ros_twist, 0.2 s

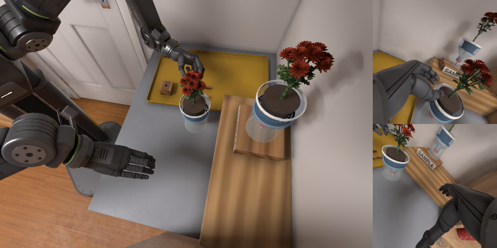R 504 238 226, -3 1 -100, 66 75 -1, 81, tips 13 -28 92, 18 106 93, 3 107 94, -10 107 91, -25 103 73. L 379 539 195, 83 -42 -38, -45 -89 2, 22, tips 12 -22 105, 20 -56 105, 5 -57 106, -8 -34 55, -18 -33 50. Base. Camera 712 303 680, -39 22 -89, 60 80 -6

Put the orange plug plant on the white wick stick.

right_twist: {linear: {x: 0.000, y: 0.000, z: 0.000}, angular: {x: 0.00, y: 0.00, z: 0.00}}
right_gripper: {position: 0.081}
right_thumb: {thumb_x: 0.000, thumb_y: 0.000, thumb_z: 0.000}
right_index: {index_x: 0.000, index_y: 0.000, index_z: 0.000}
right_middle: {middle_x: 0.000, middle_y: 0.000, middle_z: 0.000}
right_ring: {ring_x: 0.000, ring_y: 0.000, ring_z: 0.000}
right_little: {little_x: 0.000, little_y: 0.000, little_z: 0.000}
left_twist: {linear: {x: -0.084, y: 0.049, z: 0.053}, angular: {x: 0.00, y: 0.00, z: 0.00}}
left_gripper: {position: 0.022}
left_thumb: {thumb_x: 0.000, thumb_y: 0.000, thumb_z: 0.000}
left_index: {index_x: 0.000, index_y: 0.000, index_z: 0.000}
left_middle: {middle_x: 0.000, middle_y: 0.000, middle_z: 0.000}
left_ring: {ring_x: 0.000, ring_y: 0.000, ring_z: 0.000}
left_little: {little_x: 0.000, little_y: 0.000, little_z: 0.000}
cmd_vel: {linear: {x: 0.000, y: 0.000}, angular: {z: 0.00}}
